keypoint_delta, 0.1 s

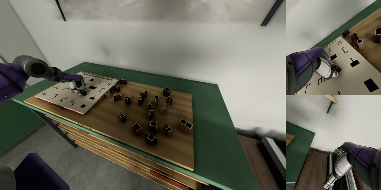R 422 27 -7, 0 100 0, 67 0 74, 96, tips 15 -12 123, 21 106 124, 4 106 125, -13 107 122. L -345 333 426, 1 100 3, -32 3 -95, 4, tips 16 -33 125, 16 -60 126, 7 -44 67, -11 -42 59. Base. Head 27 40. Camera 392, 0 64 77, 100 0 0

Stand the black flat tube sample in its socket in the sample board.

R500500500 L500500500499500496501500505t500503500i499497500m500500500r500500500 E500500
